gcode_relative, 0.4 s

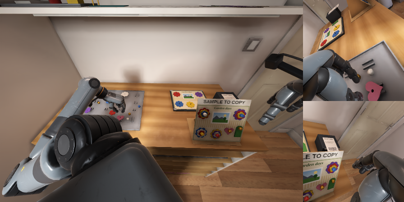R 505 13 300, 0 0 -100, 100 0 0, 96, tips 17 -13 122, 29 106 123, 6 107 125, -18 107 121. L 178 506 59, 1 0 -100, -90 43 -1, 7, tips 17 -29 123, 25 -63 125, 6 -44 75, -13 -40 66. Base. Head 54 44. Camera 98 66 535, 42 58 -70, 81 -59 0

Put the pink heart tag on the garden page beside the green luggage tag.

T2 G91 G1 X-2.9 Y1.4 Z-1.0 A0.0 B0.0 C0.0 S7.8
